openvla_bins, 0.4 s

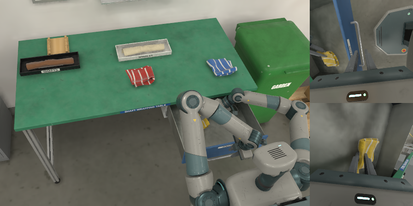R 300 97 1781, -70 55 46, -67 -29 -68, 19. L 414 265 1529, -10 40 91, 22 90 -37, 25. Base. Camera 2195, 5 -60 -80

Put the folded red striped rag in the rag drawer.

131 123 123 128 128 128 38 122 114 119 128 126 125 53 128 128 128
